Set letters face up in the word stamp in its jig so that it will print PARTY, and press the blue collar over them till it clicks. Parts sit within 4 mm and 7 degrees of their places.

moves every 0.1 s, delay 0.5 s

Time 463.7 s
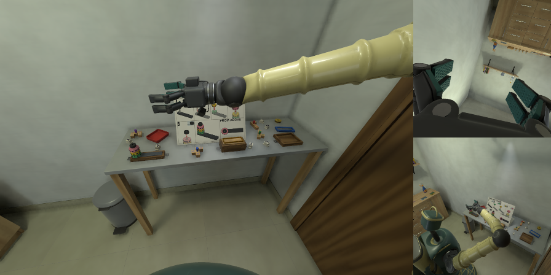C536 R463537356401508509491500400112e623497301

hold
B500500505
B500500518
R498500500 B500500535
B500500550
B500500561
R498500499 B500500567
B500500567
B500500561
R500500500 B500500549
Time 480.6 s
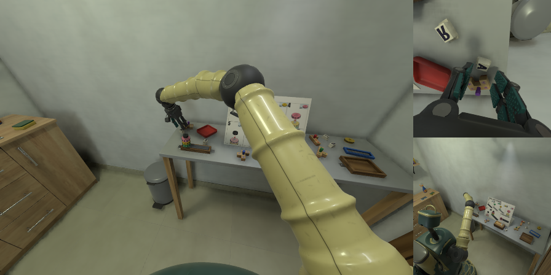C536 R459615446524592530420501560048e523527343

R502510497
R502508497501500501500
R502504499
hold
hold
hold
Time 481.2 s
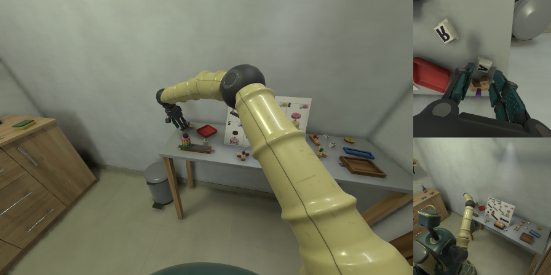C536 R460617445524592531420501559041e524527343

hold
hold
R499500500
hold
R499500500
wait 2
R500500500500500500476
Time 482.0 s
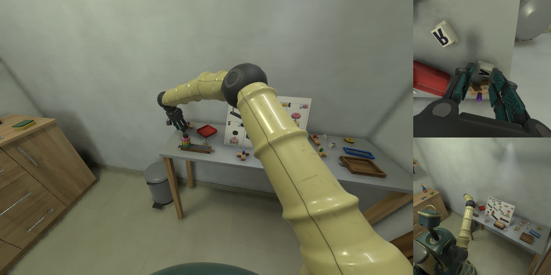C536 R460619445523592532420500560041e525527343

hold
hold
hold
R500498499
R500489499500500500492e503496500
R500476500e504492498
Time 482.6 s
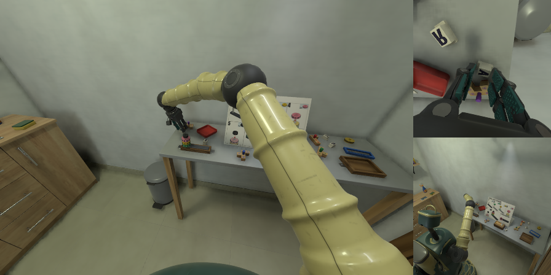C536 R460619445523592532420500560029e524527343

R501462500e504485494
R503455498e505480491
R516459491501503500500e516472489
R531470482501507501500
R541483477501510502500
R545493474501511503500
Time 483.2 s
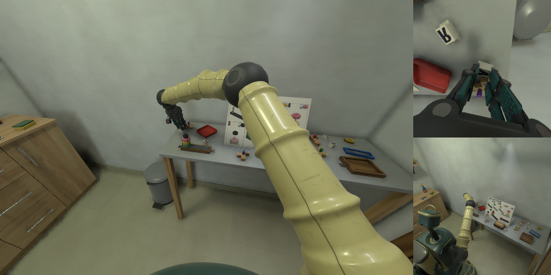C536 R460612444523592532420500560024e526523342

R546499473501511503500
R548500473500511502500e538473484
R549499473500511502500e538476484
R549500473501511502500e536477481
R547500473501511502500e533478480
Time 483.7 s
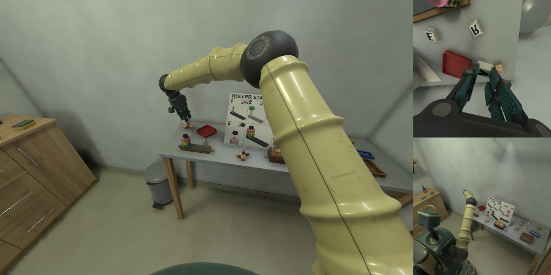C536 R471596438524592532425497566024e536509336

R547500473501511502500e532479479
R547500474501511501500e531481479
R548500474501511501500
R549499475500511501500
R549499475499512501500
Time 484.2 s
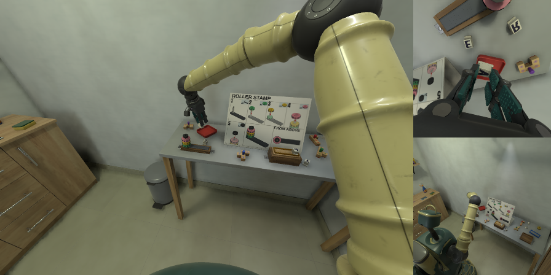C536 R499596422526592530441491580024e559491323

R549499477499512501500e532490481
R550499479499512501500
R552500481498512501500
R551500481497512500500
R550499482496512499500e528498484
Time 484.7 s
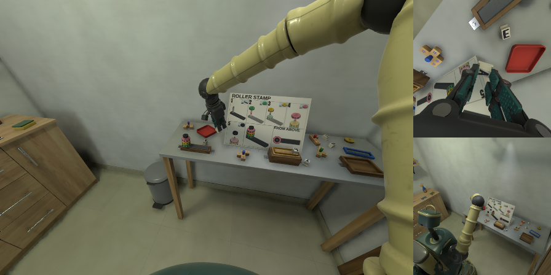C536 R524596408529592526459487590024e575482311

R550499483496512499500e528500485
R552500483496512499500e526500485
R552499482496512499500e524499484
R550499482497512498500e522499484
R550499483497512498500
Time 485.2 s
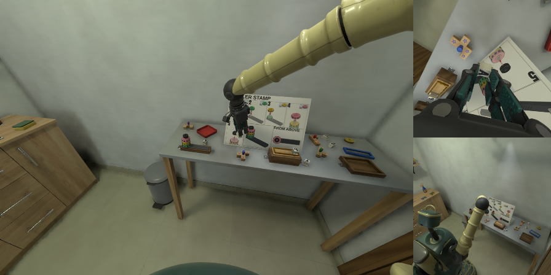C536 R551595397532593517479489597024e592479301

R551499483497512497500
R551499483496512497500e518501486
R548503484497511497500e518503489
R543509486498509497500
R528516491498506498500
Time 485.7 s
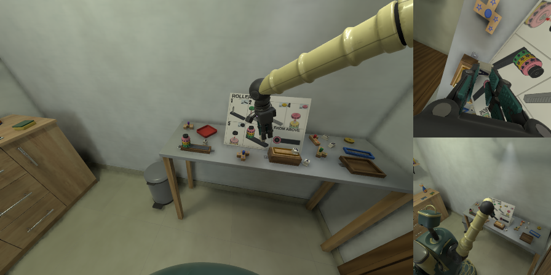C536 R578595387535594504501495600024e605479292

R513518496
R504513499
hold
hold
hold
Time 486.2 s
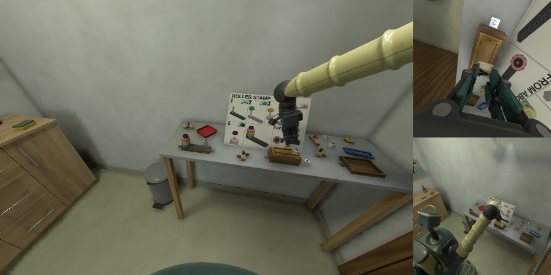C536 R603598379538592493520500598024e613480287

hold
R500500500
R499501500
R500502499
R501503498
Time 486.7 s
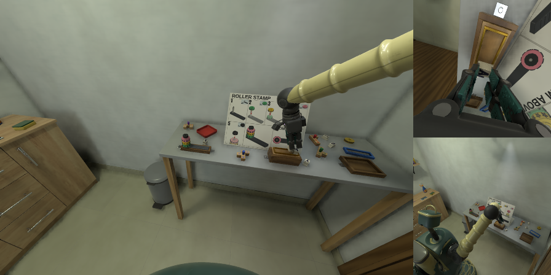C536 R605602378538592492521500598024e614481289

R501504498500501500500
R500504499
R500504499
R501504499
R501504499
R501504500
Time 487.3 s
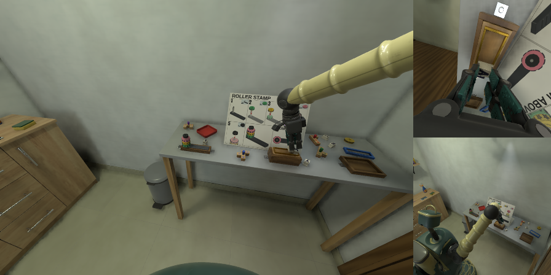C536 R605603377538592491521500598024e614481289

R501503500
R501502499
R501502499
Re503502500
hold
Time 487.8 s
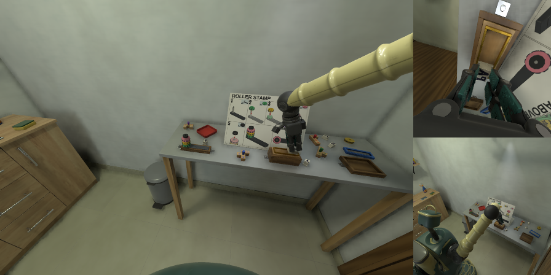C536 R606606377538592491522500598024e614482290

hold
R500500500500500500500
hold
hold
hold
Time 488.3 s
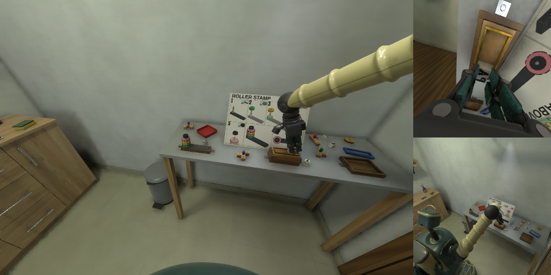C536 R606606377538592491522500598024e615483290

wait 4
R500500500500500500514
R500500500500500500511
hold
R499499500
R499497500
R500488500500500499500
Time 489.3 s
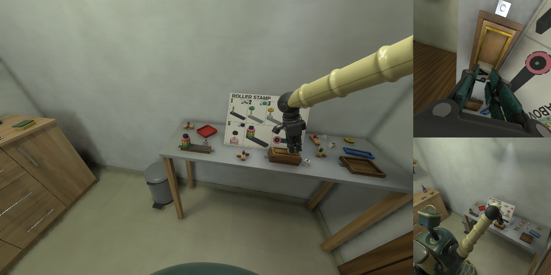C536 R606606377538592491522500598029e615483290

R498479500
R483476505502499502500
R467479511503498505503e497496497
R457487515503498507500e495500504
R452494517504497508500e492501509
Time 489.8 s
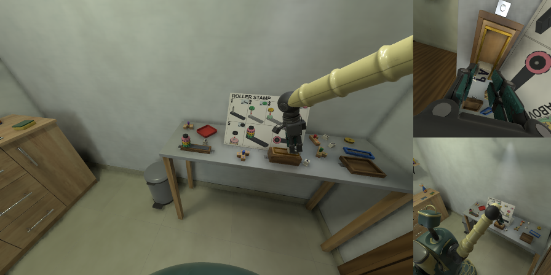C536 R606604377538592491522500598035e614482289

R449497517505497508500e490502512
R447496517505497508500e490502513
R447497517505497508500e490503514
R449497518505497508503e490504514
R448498518505497508500
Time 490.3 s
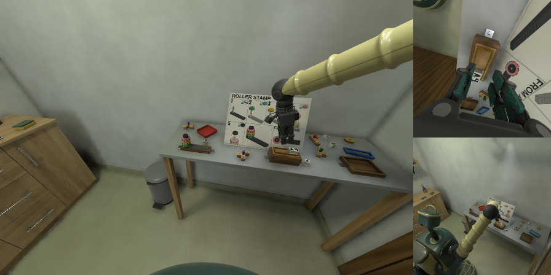C536 R589595383530595497518497598038e611480289

R448497517505496508500
R447497517505496509500
R448497517505497509500e488506515
R449497518506497508500e487506516
R448497518506497508504e485506516
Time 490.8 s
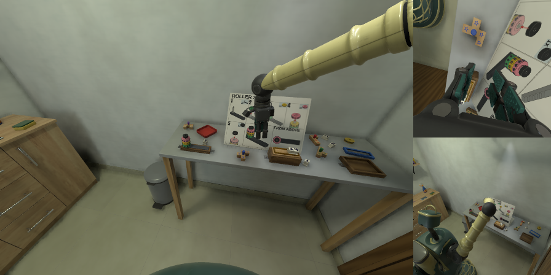C536 R562594393517598507514490599041e604481296

R447497517506496508500e484506516
R448497517506496508505
R448497518506497508500
R448497518505497508500
R447499517504496508500
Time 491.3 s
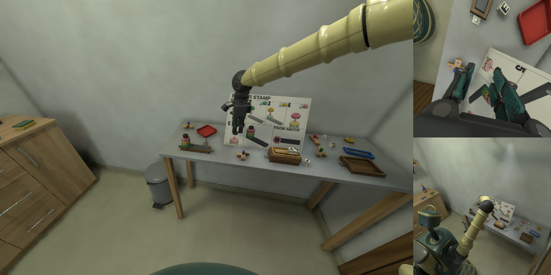C536 R534592402503598517510483598041e596483305

R448501518503496508500e483515522
R449505517500496508500e485522527
R449509517497496508500e485528531
R449514516493495509500
R451519516490494509500
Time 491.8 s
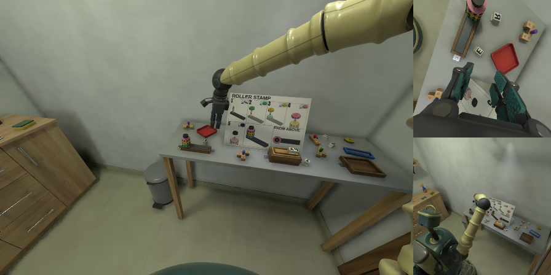C536 R507590412488596525506475597046e585486314

R455523515488494509500
R458527513488495508500
R466532509491496506500
R475534506494497505500
R486531503
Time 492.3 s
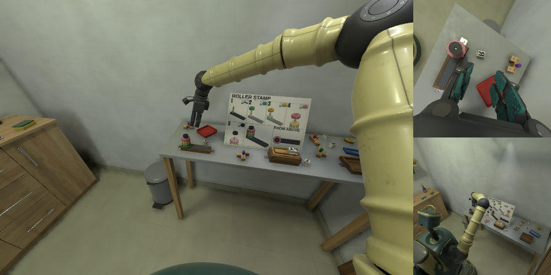C536 R480595421473595515501485599046e575503331

R494525501499500502500
R498513500500500501500
hold
hold
hold
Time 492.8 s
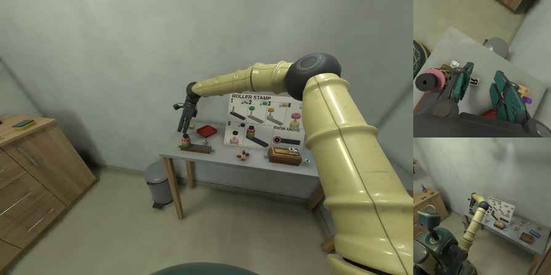C536 R465610426464593499495500600046e567521343

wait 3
R501500500
hold
R500500500
hold
R499501498
R500503493
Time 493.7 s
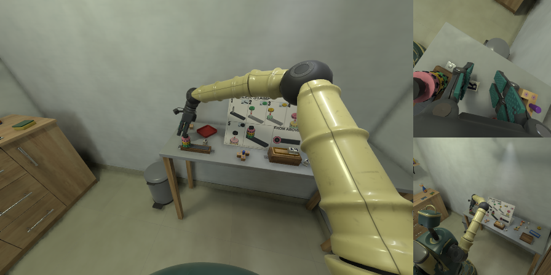C536 R464615426463593498495500600046e566525346

R501506488500499500495e506500500
R501510491e505503501
R500513497e501506503
R499509499
hold
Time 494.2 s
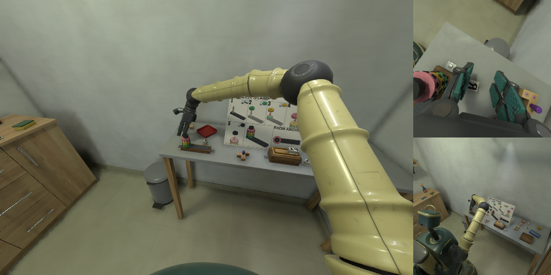C536 R464615425463593498495500600046e567525345

hold
hold
hold
R500500500
hold
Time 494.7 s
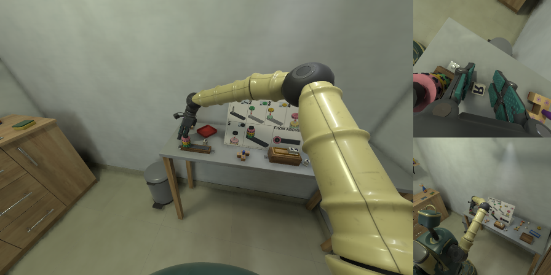C536 R464620422463593498494500600041e568527346

hold
R500500500499500500476
hold
hold
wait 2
R500500500501500500492
